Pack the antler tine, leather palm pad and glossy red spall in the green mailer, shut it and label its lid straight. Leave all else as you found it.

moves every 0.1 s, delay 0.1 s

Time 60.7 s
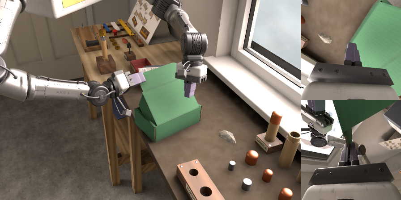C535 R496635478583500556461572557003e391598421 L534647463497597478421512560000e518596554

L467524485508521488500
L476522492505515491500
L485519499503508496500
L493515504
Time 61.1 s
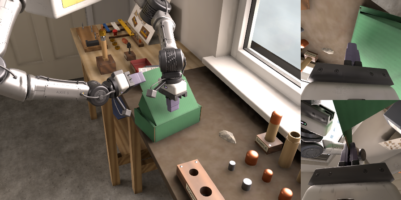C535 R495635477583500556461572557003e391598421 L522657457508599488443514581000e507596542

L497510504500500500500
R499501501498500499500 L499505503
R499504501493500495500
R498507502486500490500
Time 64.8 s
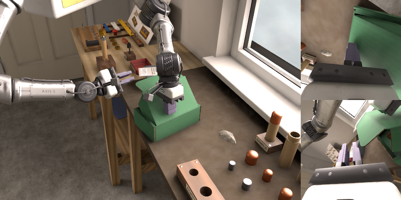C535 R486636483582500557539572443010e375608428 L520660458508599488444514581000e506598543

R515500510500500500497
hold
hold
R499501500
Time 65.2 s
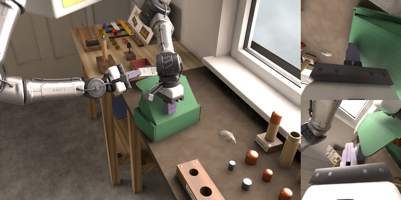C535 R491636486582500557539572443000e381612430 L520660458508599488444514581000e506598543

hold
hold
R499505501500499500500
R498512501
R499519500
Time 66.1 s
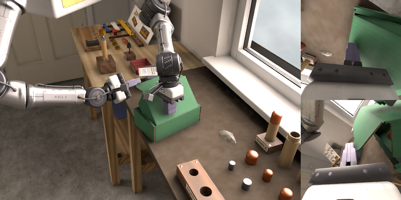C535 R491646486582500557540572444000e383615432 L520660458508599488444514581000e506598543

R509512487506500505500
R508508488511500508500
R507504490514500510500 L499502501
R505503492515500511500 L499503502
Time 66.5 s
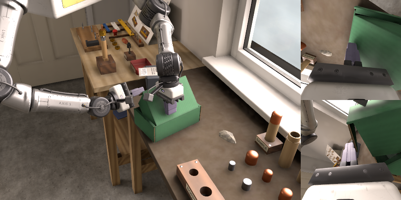C535 R494652482582500558535580451000e387615432 L520660458508599488444514581000e506598543

R504504495515500511500 L498504503
R501508498514500510500 L497505504
R499510501513500509500 L497506504
R498512503509500507500 L497507505
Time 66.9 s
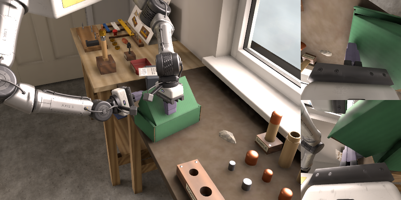C535 R496654479582500558522593469000e390614431 L520661458508599488444515581000e506599544

R498512503505500504500 L497507504
R498512503503500502500 L497507504
R498511503 L497507504
R498507504 L497508504
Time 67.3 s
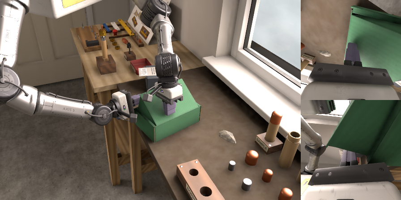C535 R495659481581500558515596478000e391615432 L520662459508599488444515581000e506600545

R497503505 L497508504
R493498508 L497509504
R489495509 L497509504
R483493505 L497510504
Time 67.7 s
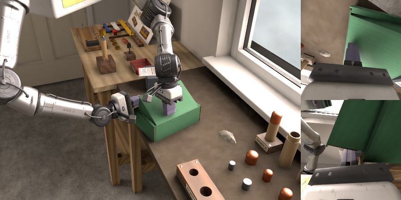C535 R493661483581500558515596479000e390617433 L519662460508599488444515581000e506600545

R478492500
R476490496 L498504503
R476491494 L498500505
R481493495 L497495513e515501514
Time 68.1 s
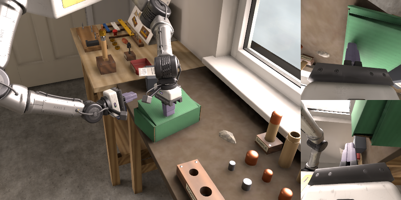C535 R485657483582500558515596478000e383614431 L519664460508599488444514581000e506601545

R488495497 L496491522500499500500e523502525
L496489531
L494491534
R500501501 L493498530
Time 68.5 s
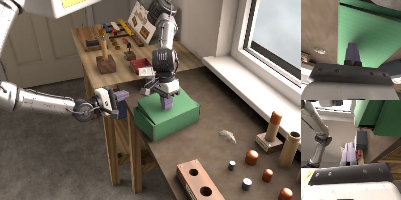C535 R479655481582500558515596478000e378610429 L517660469508599488443514581000e515602555

L494504523
L496509514
L498512508
L499512504
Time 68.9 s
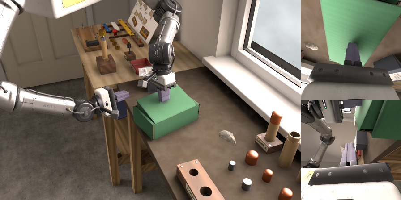C535 R479655481581500558515596479000e378610430 L515661479508599488443515581000e520605565

L499511502
L499508501
L500505500
hold
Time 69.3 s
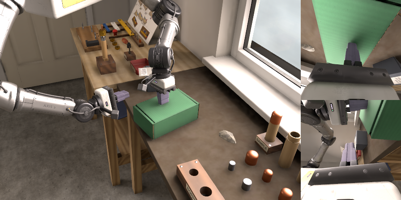C535 R480655481581500558515596479000e378610430 L514665480508599488443514581000e519607566

hold
hold
R499500504496500497522 L500498500
R499500509491500493500 L500494500
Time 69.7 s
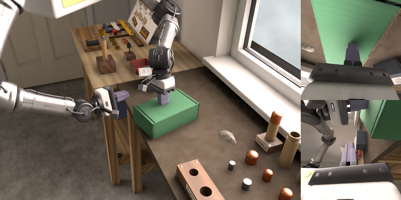C535 R480655481581500558516596478000e378610430 L514665480508599488443514581000e518607566

R499500517483499488500 L500486500
R500500523477498484500 L500480500
R500500526474498480500 L500475500
R499500528472498478500 L500474500
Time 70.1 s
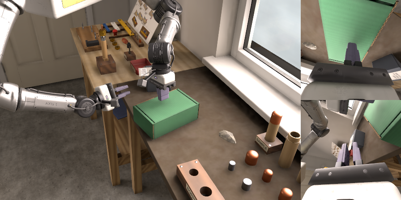C535 R479655489580500560534582454018e377614433 L514659480508599488443514581000e520606566

R499500529471498478500 L501479500
R499500530471498478500 L500486500
R499500529471498478500 L500493500
R499500529471497477500
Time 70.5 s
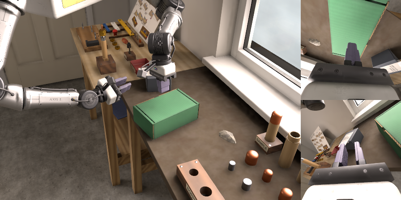C535 R479655502578500562557539428022e375622440 L514651480508599488443514581000e522602566

R499500529472497477500
R499500529472498476500
R499500529472498476500
R499500529473498477500
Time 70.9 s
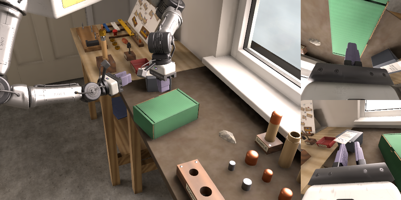C535 R478655514576499565564485425022e374629447 L514651480508599488443514581000e523602566

R499500529473498476500
R498501529473498476500
R499504528473498476500
R499508526473497475500
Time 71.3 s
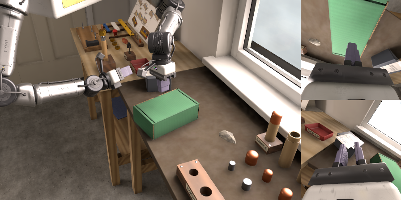C535 R478655527574499568551435444022e375635455 L514651480508599488443514581000e522602566

R499512524473497475500
R499516522474498475500
R499517521476498476500
R499516519478498479500
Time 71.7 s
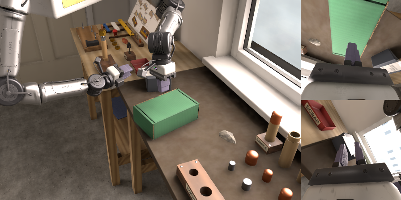C535 R478661537571499571521405478022e375641465 L514651480508599488443514581000e522602566

R500512514483499484500
R500508508489499489500
R499504504495499495500
hold
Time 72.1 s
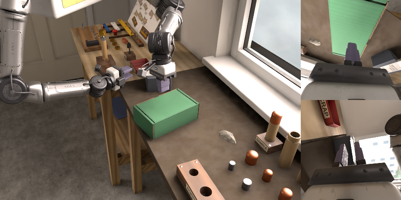C535 R477666543569500572500400500022e375644474 L514651480508599488443514581000e522602566

hold
hold
R505500500
R510500501
R516499502500501500500
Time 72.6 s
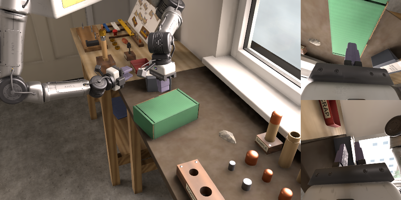C535 R478666543569500572500400500022e375644474 L514651480508599488443514581000e523602566

R519499502
R518500502
R515501501
R511500501
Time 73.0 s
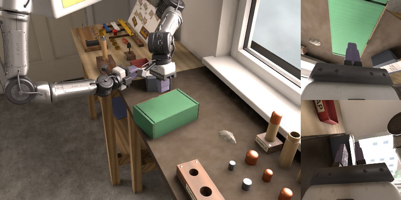C535 R485665544570500572500400500022e382646475 L514651480508599488443514581000e523602566

R507500501
hold
R501500500
R500500500500500500478
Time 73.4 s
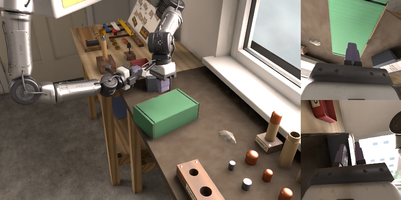C535 R489666544570500572500400500022e385646475 L514651480508599488443514581000e522602566

hold
hold
hold
hold
hold
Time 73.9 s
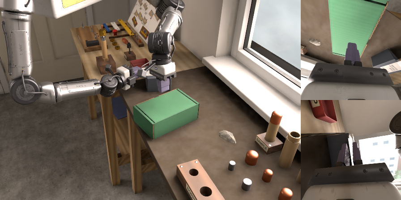C535 R489666544570500572500400500008e385646475 L514651480508599488443514581000e523602566

hold
hold
R499497499 L505494502502500501500
R498494499 L511487505504500502500
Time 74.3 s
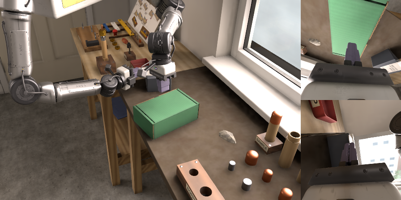C535 R489666544570500572500400500000e385646475 L514651480508599488443514581000e523602566

R496489499 L519478507505500504500
R495484499 L522474508507501505500
R494477500 L521476508506500504500
R493473498 L515483505504500503500
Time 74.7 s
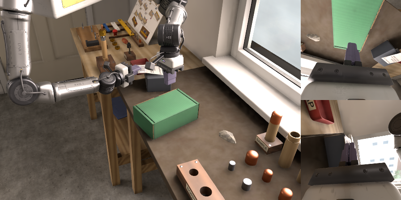C535 R487661544570500572500400500000e385645471 L521643483503600496443505582000e526596566

R493472494500499500500 L507492503503500502500
R495475489500498501500 L502497501
R501481478500495502500
R506489467499493503500
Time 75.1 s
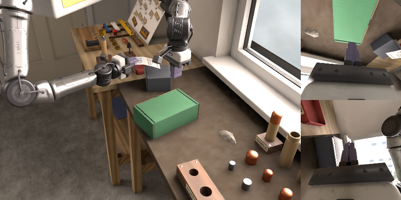C535 R484650541569501572501400500000e388639459 L525638484500600501443499582000e527593566

R510494459499492504500
R511498456499491504500
R511499455499490504500
R511500454499490505500e508483481
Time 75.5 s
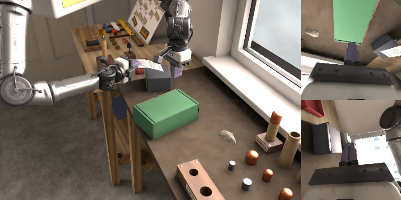C535 R488646525560505580506400502000e393629445 L526638484500600500443500582000e527593566

R512500453499491505500e509483483
R512500454498491504500e512483484
R512498454498491504500
R512499454498491505500
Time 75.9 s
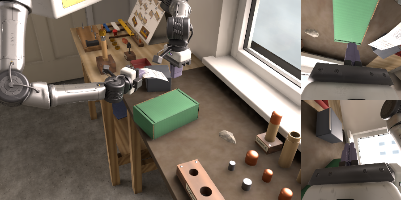C535 R493646505547511587513401505000e397621437 L525638484500600501443500582000e527593566

R511500454498491505500
R511500454498491504500
R511499457498491503500
R510499461498491503500
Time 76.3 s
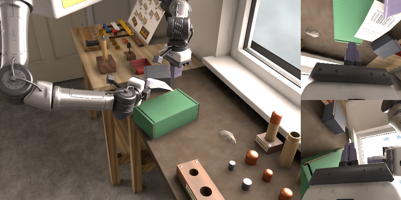C535 R498646485534516593518402510000e405614432 L526638484500600500443500582000e527593566

R507500471498494503500
R505500481498496502500
R502500491
hold
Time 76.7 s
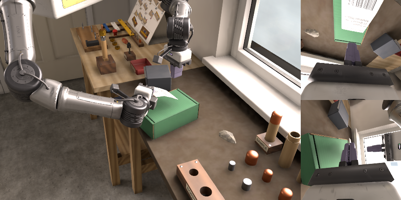C535 R501646471524520595521403515000e413611431 L526638484500600501443500582000e527593566

hold
hold
hold
R500503500 L499504499
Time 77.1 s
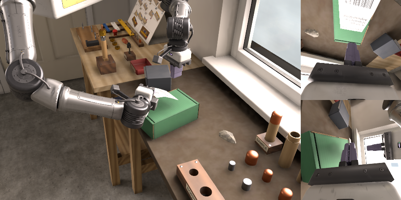C535 R501646471524520595521403515000e413610431 L526638484500600501443500582000e527593566

R500506500 L498508498
R500510500 L496513498
R500512500 L495517497e496504498
R500513500 L495519496
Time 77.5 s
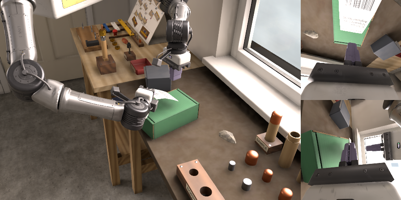C535 R502648471524520595521403515000e414611432 L525641484500600501443499582000e526595565

R499513499 L495518496
R498513498 L495518496499500500500
R497513498 L495518496
R496512498 L495518497
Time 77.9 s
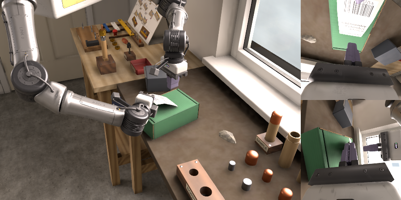C535 R501654470524520595521403515000e415613434 L523649482500600500443500582000e524598564

R496512497 L494518496
R497511498 L495518497
R498509499 L496517497
R499505500 L496516498
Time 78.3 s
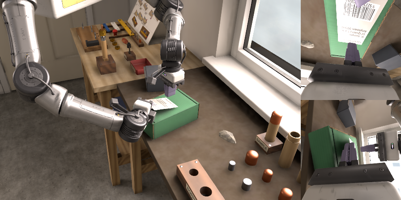C535 R500659469524520595521403515000e415615436 L520657480500600500443500582000e520601562

L496514497
R500501499 L498512498
L500509499
L500508500
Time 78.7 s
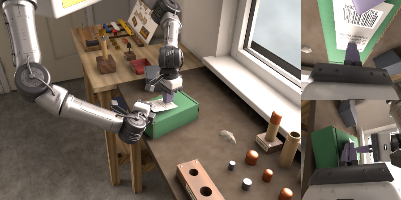C535 R499660469524520595521403515000e415616436 L519663479500600500443500582000e518604560

L500507500
L499506500
R500500500501500501500 L500506500
R499500500501500501500
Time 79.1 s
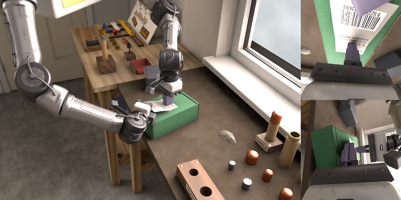C535 R500660469524520595521403515000e416616436 L519666479500600499443500582000e517605560

hold
hold
R499500499500500500513
hold
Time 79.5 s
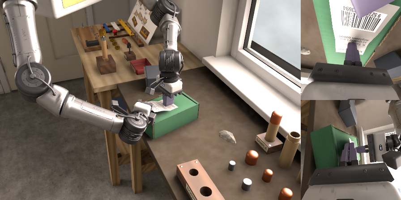C535 R500660469524520595521403515000e416616436 L519666479500600500443500582000e516605560

hold
hold
hold
hold
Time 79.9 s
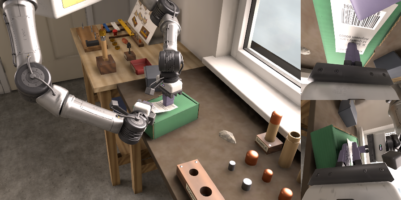C535 R500660469524520595521403515014e416616436 L519666479500600500443500582000e516605560

R498499499
R496499498
R493499496
R490499494
